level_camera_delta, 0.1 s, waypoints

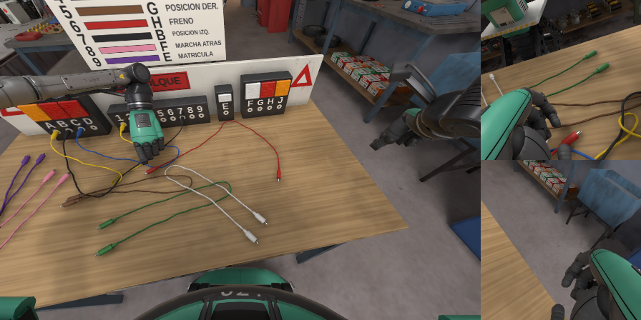R 345 312 303, -16 97 20, 77 0 64, 13, tips 17 27 106, 17 67 107, 6 44 74, -9 40 66, -21 39 59. L -286 398 319, -23 96 -14, -46 2 89, 13, tips 18 -27 106, 18 -67 108, 7 -43 74, -10 -40 66, -22 -40 60. Base. Head 0 46. Camera 453, 0 79 61, 100 0 0

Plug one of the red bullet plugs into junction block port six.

R500500500500500500499i500500500m500500500r500500500l500500500 L515512496501476501501t500500501i500500500m500500499l500500500 B500500500 E502498
